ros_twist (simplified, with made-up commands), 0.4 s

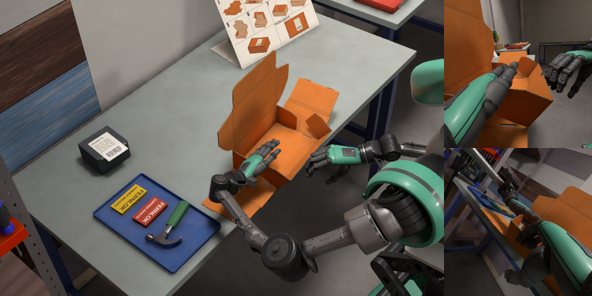R 413 51 819, 41 42 -81, 56 58 59, 56, tips 15 11 124, 21 83 125, 4 82 125, -12 83 121, -28 83 110. L 513 140 824, -35 -61 -71, -50 76 -41, 30, tips 55 -104 74, 27 -143 97, 4 -154 102, -18 -145 97, -41 -118 90. Base. Camera -291 1026 2140, 54 -46 -70, -70 -72 -6

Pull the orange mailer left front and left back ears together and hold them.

right_twist: {linear: {x: 0.042, y: 0.003, z: 0.016}, angular: {x: 0.00, y: 0.00, z: 0.00}}
right_gripper: {position: 0.056}
right_thumb: {thumb_x: 0.000, thumb_y: 0.000, thumb_z: 0.000}
right_index: {index_x: 0.000, index_y: 0.000, index_z: 0.000}
right_middle: {middle_x: 0.000, middle_y: 0.000, middle_z: 0.000}
right_ring: {ring_x: 0.000, ring_y: 0.000, ring_z: 0.000}
right_little: {little_x: 0.002, little_y: 0.007, little_z: -0.002}
left_twist: {linear: {x: 0.000, y: 0.000, z: 0.000}, angular: {x: 0.00, y: 0.00, z: 0.00}}
left_gripper: {position: 0.030}
left_thumb: {thumb_x: 0.000, thumb_y: 0.000, thumb_z: 0.000}
left_index: {index_x: 0.000, index_y: 0.000, index_z: 0.000}
left_middle: {middle_x: 0.000, middle_y: 0.000, middle_z: 0.000}
left_ring: {ring_x: 0.000, ring_y: 0.000, ring_z: 0.000}
left_little: {little_x: 0.002, little_y: -0.004, little_z: -0.004}
cmd_vel: {linear: {x: 0.000, y: 0.000}, angular: {z: 0.000}}
